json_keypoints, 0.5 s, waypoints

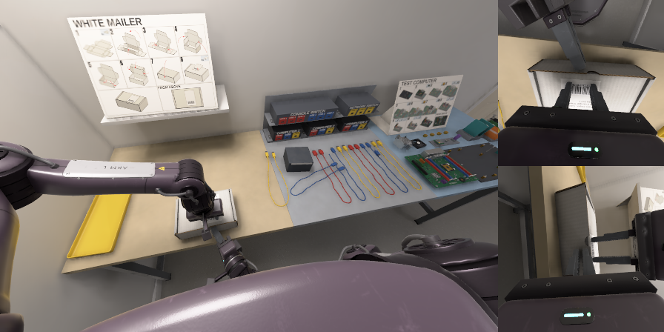R 340 63 55, 89 40 -23, 25 -1 97, 6. L 387 71 82, 12 0 -99, 2 100 0, 34. Base. Camera 127 -17 689, 61 -14 -78, -22 -98 0
{"right": {"points": [233.6, 14.9, 82.3, 336.5, 63.4, 41.9, 343.2, 63.2, 67.3]}, "left": {"points": [372.6, 71.4, 200.7, 387.7, 98.3, 81.5, 386.4, 44.0, 81.5]}, "base": [0.0, 0.0, 0.000]}

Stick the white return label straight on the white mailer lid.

{"right": {"points": [232.3, 14.6, 83.7, 330.8, 63.1, 26.8, 346.3, 62.6, 85.0]}, "left": {"points": [372.7, 76.2, 228.0, 385.9, 103.0, 108.6, 384.6, 48.7, 108.6]}, "base": [0.0, 0.1, 0.000]}
